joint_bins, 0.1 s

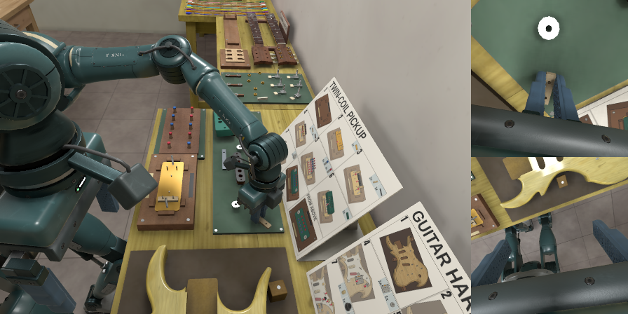R joints 146 48 -112 105 -50 102 -126, 364 -220 1163, 0 0 -100, 0 -100 0, 110. L joints 100 7 -119 58 -67 72 4, 577 60 871, 1 0 -100, 65 76 1, 12. Torso joints 344. Base. Camera 525 -386 1471, -2 73 -68, 100 7 5

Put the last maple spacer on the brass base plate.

128 128 128 128 128 128 128 255 132 129 129 130 129 131 130 21 128 128 128 128
